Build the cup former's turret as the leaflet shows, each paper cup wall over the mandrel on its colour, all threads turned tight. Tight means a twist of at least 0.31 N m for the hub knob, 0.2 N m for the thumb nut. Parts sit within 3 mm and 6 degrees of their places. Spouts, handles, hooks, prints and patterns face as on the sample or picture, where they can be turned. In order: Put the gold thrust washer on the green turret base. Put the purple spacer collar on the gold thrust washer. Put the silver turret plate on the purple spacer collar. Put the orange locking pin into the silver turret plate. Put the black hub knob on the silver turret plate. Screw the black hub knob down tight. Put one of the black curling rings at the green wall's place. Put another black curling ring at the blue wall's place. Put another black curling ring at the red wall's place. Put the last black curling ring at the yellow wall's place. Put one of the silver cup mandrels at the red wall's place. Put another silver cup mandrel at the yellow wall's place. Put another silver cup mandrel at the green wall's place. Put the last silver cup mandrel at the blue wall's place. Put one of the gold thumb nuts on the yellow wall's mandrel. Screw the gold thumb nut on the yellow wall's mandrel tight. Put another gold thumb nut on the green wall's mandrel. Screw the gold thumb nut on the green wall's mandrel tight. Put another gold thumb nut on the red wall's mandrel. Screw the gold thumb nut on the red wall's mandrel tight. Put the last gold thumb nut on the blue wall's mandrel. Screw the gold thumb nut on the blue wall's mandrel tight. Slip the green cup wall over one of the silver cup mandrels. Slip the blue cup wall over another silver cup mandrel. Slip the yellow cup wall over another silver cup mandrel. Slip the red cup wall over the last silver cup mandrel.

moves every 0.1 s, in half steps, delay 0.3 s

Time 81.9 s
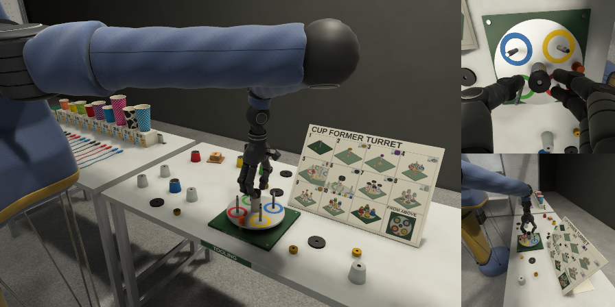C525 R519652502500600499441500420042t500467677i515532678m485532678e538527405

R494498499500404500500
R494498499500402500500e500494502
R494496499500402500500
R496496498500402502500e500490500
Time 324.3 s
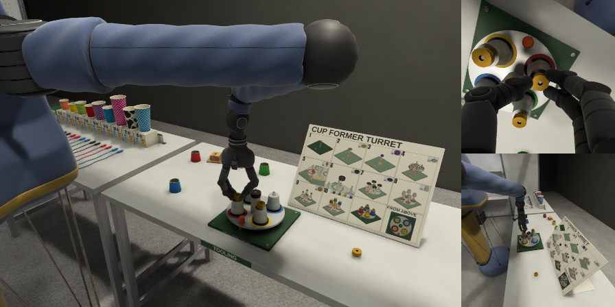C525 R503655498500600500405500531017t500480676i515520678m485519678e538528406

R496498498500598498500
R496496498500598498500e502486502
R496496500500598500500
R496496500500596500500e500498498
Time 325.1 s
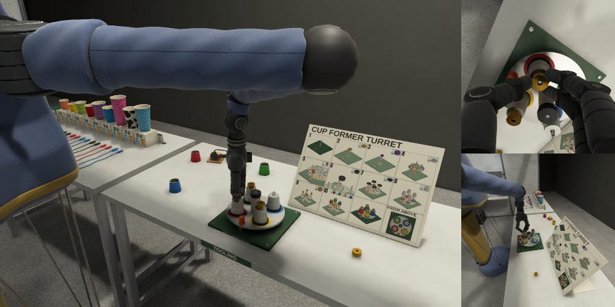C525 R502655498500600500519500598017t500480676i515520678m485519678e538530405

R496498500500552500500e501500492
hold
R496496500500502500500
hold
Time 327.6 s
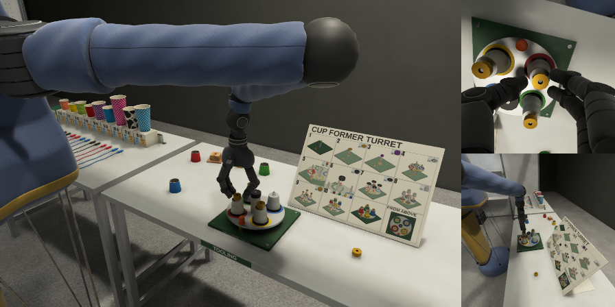C525 R503654498500600501407500536031t500473676i515526678m485526678e538527406

R496498503500402498500e500498502
R496496501500404500500
R496496501500404500500e500492500
R494496501500404500500
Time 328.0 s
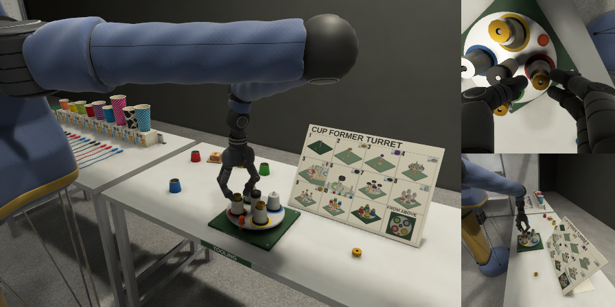C525 R503654499500600500406500465031t500473676i515526678m485526678e538525407

R494496501500404498500
R494498499500402500500e500494500
R494498499500402500500
R494498499500404500500
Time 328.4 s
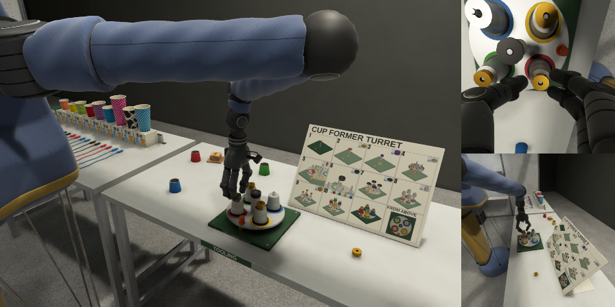C525 R502654499500600501452500413031t500473676i515526678m485526678e538523409

R494500499500404500500e500492500
R494498497500404500500
R494496497500404498500
R494496497500404498500
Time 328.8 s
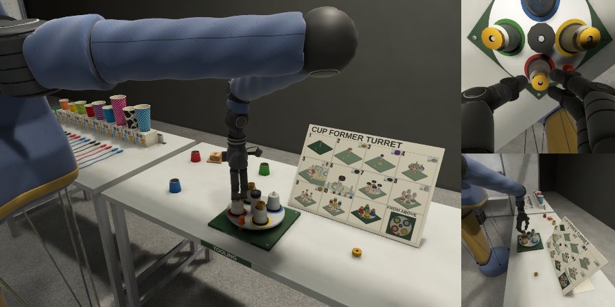C525 R502654499500600500521500402031t500473676i515526678m485526678e538522410

R496498498500404500500e500494498
R496500498500402500500
R496500498500404500500
R497500496498404500500e500494498
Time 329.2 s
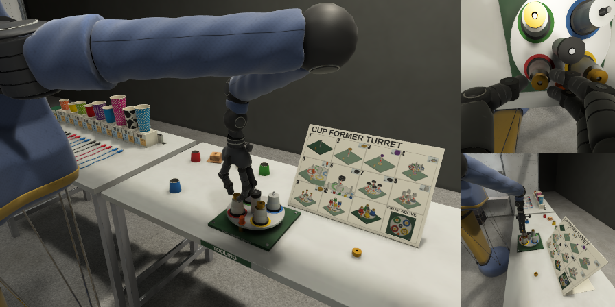C525 R501654499501600501580500439031t500473676i515526678m485526678e538521410

R498496498500436500500
R496496500500474500500
hold
hold
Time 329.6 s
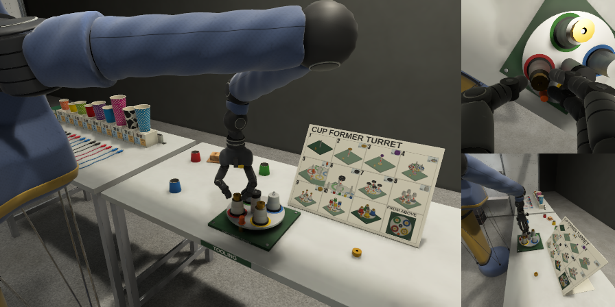C525 R501655498500600500600500507031t500473676i515526678m485526678e538519411

Rt500502500i500498500m500497500
R498496500500504500500t500504500i500495500m500494500
Rt500504500
R498498500500506498500t500504500i500495500m500494500
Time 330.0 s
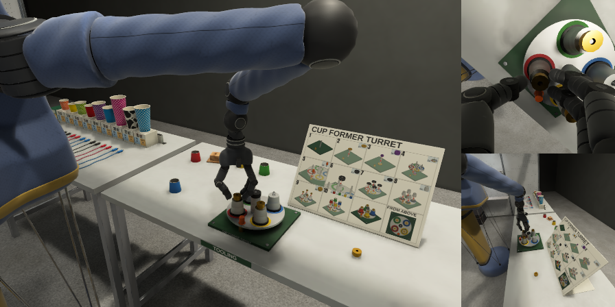C525 R501655498500600500598500518031t500473676i515526678m485526678e538519411

R496498500500514498500t500504500i500495500m500494500
R496496500500526500500t500504500i500495500m500494500
R498496502500554500500t500504499i500496499m500495498e501502492
R498498502500580500500t500516494i500487495m500486494
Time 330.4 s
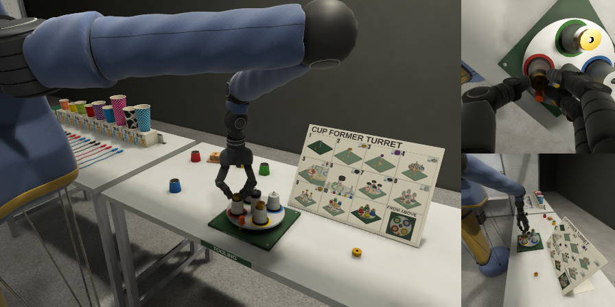C525 R501655498501600500599499514021t500477676i515521678m485520679e538519411

R498498504500596500500t500527487i500480491m500478490
R498496504500598500500t500529485i500478490m500476489e501510494
R498496502500598500500t500530485i500477490m500474489
R500496502500598500500e501506492
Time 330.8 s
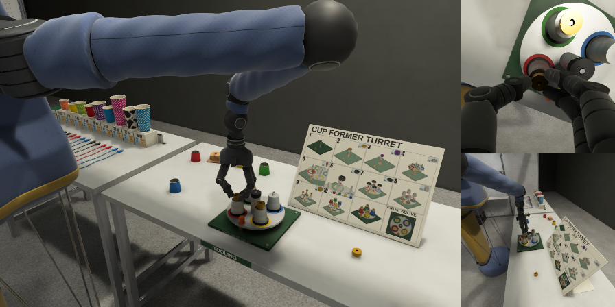C525 R501655499500600500595500470017t500479676i515518678m485518678e538519411

R500496502502598500500
R500496502502598498500
R500496500500600498500e499510490
R500496500500598500500
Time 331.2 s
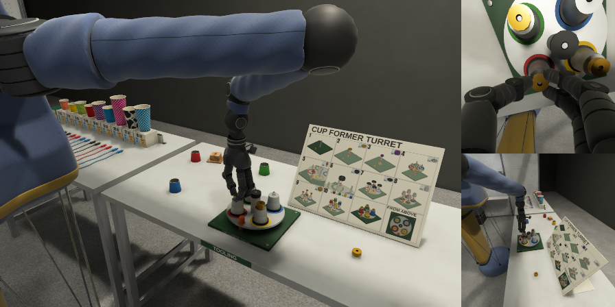C525 R502655499500600500552500414015t500481676i515517677m485518678e538521411

R500496500500598500500e499510490
R502496500500598500500
R500496498500598500500e501506488
R500496498502598498500
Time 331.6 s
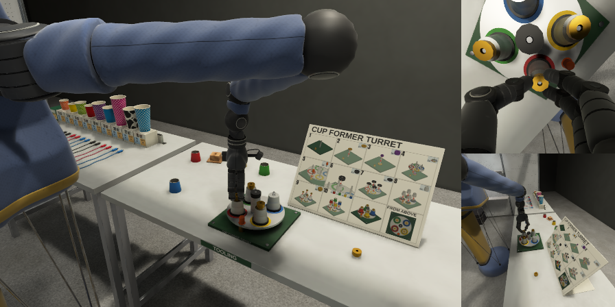C525 R502655499500600500482500402015t500481676i515517677m485518678e538523410

R500496498500598498500
R500496498500598500500e498508488
R500496498500596500500
R498496498500596498500
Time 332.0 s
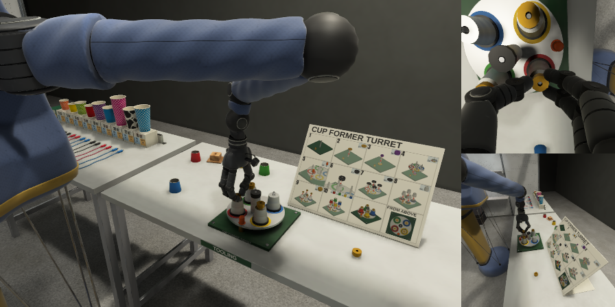C525 R503655499500600500421500439015t500481676i515517677m485518678e538525408

R498496498500594498500e501506492
R498496498500588498500
R498498498500584500500
R498496498500582500500
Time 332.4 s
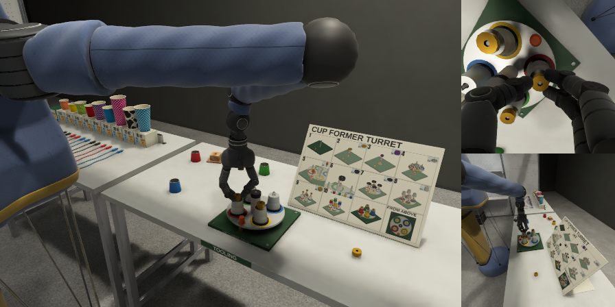C525 R503655498500600500400500505015t500481676i515518677m485518678e538527407

R498496498500574498500
R498496498500564498500t500528486m500473488e500500498
R498496498500558500500
R498496498500554500500
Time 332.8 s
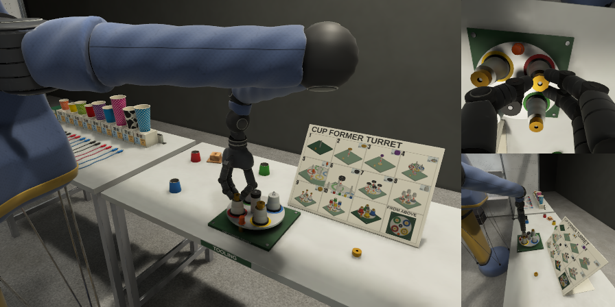C525 R502655498500600500421499561015t500481676i515518677m485518678e538528405

R498496498500554500500
R496496500498554500500
R496496500498554500500e502500502
R496496498500554498500
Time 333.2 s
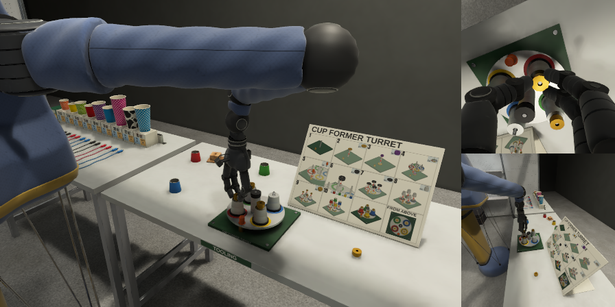C525 R502655498500600501453499588015t500481676i515518677m485519678e538529405

R496496498500546498500
R498496498500532500500
R498496498498522500500
R498496500500496500500
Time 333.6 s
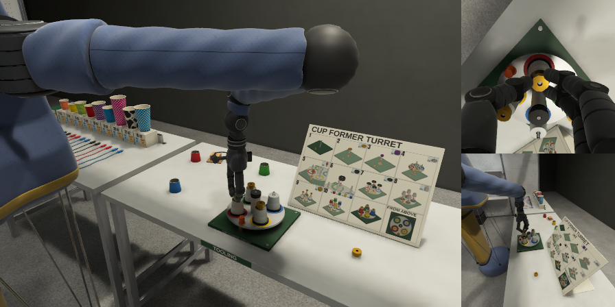C525 R502655498500600501490499599015t500481676i515517677m485519678e538529405

hold
hold
hold
hold
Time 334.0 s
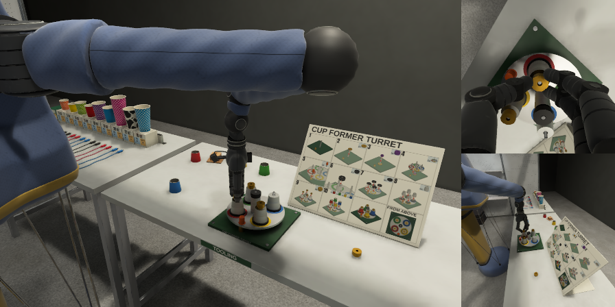C525 R502655498500600501496499600015t500481676i515517677m485518678e538530405

R496496500500504498500
R496496500500508500500
R496496500500512500500
R496496500498514500500
R496496500498516500500
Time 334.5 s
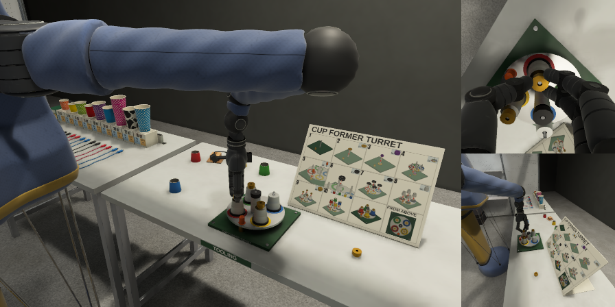C525 R502655498501600502498498600015t500481676i515517677m485519678e538530404

R496496500500516500500
hold
hold
Rt500522490i500483493m500479491
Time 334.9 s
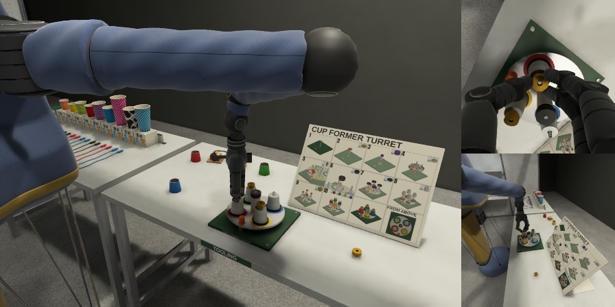C525 R502655498500600501507499600015t500481676i515517677m485518678e538530405

Rt500508497i500494498m500492497
Rt500499500i500501500m500501500
Rt500498500i500502500m500502500
Rt500497500i500503500m500503500
Rt500497500i500504500m500503500
Rt500494500i500507500m500506499
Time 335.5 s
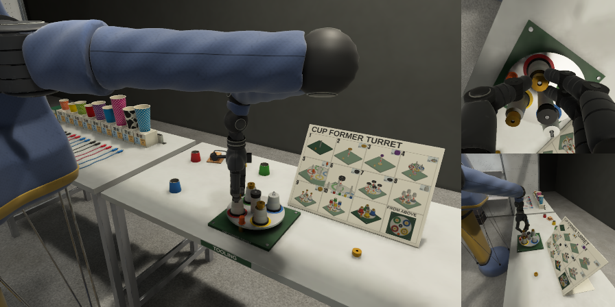C525 R502655498500600501509499600019t500479676i515519678m485521679e538531404

Rt500496500i500507500
Ri500504500m500503499
hold
Rm500499500
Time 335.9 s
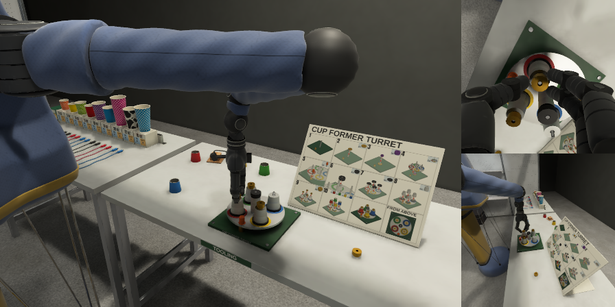C525 R502655498500600501510499599029t500474676i515524678m485525678e538531404

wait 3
R498496500
R498486500
R498472498
R509456493500496500500
R524448487500490500500e494478465
R547452476498482500500e494478449
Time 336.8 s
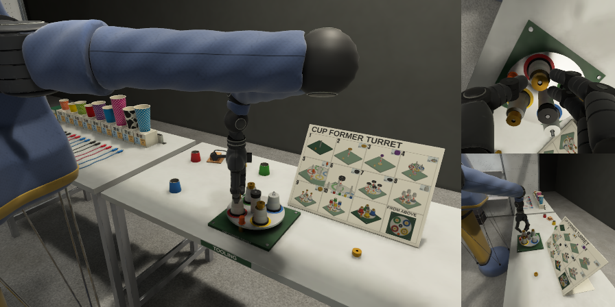C525 R502654498500600501510499599031t500473676i515527678m485526678e538530404

R567464466498474500500e492486438
R584480458498466500500
R594494455500462498500
R597506454500462498500
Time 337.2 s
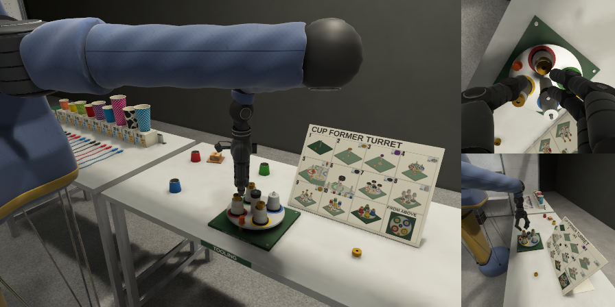C525 R507645495500600501503499600031t500473676i515527678m485526678e537526397

R599510452498462498500
R597516452498462498500
R595522453500462498500
R595526453500460498500
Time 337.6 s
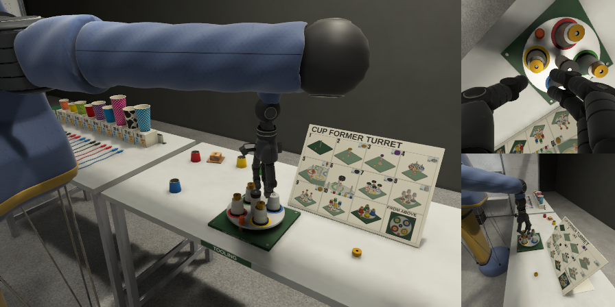C525 R527644486500600501476499597031t500473676i515527678m485526678e534526383

R595528453500462498500
R592528455500462498500
R594528455498462498500e500500496
R595528453499462496500e502498502
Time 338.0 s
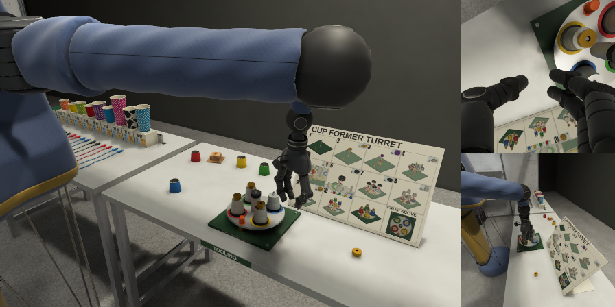C525 R548649475500600500450499586031t500473676i515527678m485526678e532528375

R594526455500462496500e501502504
R593528453500462498500
R588530457500464498500
R577532463498470498500
